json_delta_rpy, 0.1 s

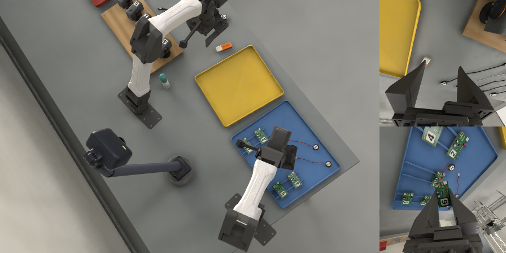R 270 -203 89, 37 -5 -93, 78 55 29, 29. L 396 297 97, 1 3 -100, 0 100 3, 75. Camera -77 -453 1834, 11 29 -95, 72 -68 -12

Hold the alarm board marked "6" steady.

{"right": {"position": {"x": 4.4, "y": 1.9, "z": 6.7}, "rotation": {"roll": -5.8, "pitch": -2.4, "yaw": 6.1}, "grip": 0.25}}
